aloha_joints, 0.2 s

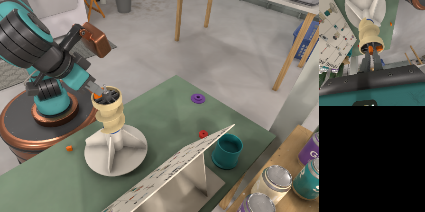R joints 25 7 88 32 92 -103, 697 -170 330, 12 53 -84, -97 23 0, 10. Base. Camera 1092 -475 724, -39 61 -69, 84 55 2
[0.443, 0.127, 1.532, 0.560, 1.611, -1.797, 0.09, 0.000, 0.000, 0.000]

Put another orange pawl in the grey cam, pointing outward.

[0.439, 0.126, 1.544, 0.560, 1.599, -1.800, 0.07, 0.000, 0.000, 0.000]
